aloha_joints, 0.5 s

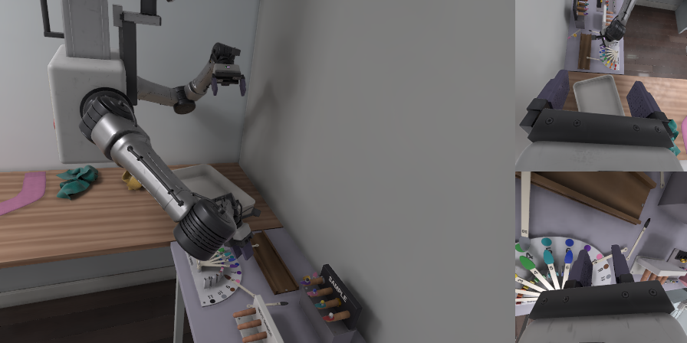R joints 57 60 -97 120 28 -78 44, 419 -325 886, 37 -28 -88, 43 -79 43, 34. L joints 63 30 -30 114 -78 89 -19, 453 83 1306, -4 -80 -60, -100 8 -4, 94. Torso joints 436. Base. Camera 49 -1103 1614, 39 81 -45, 92 -36 14
[1.096, 0.524, -0.526, 1.990, -1.368, 1.558, -0.332, 1.00, 0.988, 1.042, -1.691, 2.093, 0.495, -1.366, 0.774, 0.36, 0.436, 0.000, 0.000, 0.000]

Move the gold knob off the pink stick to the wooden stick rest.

[1.096, 0.524, -0.526, 1.989, -1.367, 1.558, -0.332, 1.00, 1.213, 0.837, -1.870, 1.696, 0.677, -1.314, -0.207, 0.40, 0.436, 0.000, 0.000, 0.000]
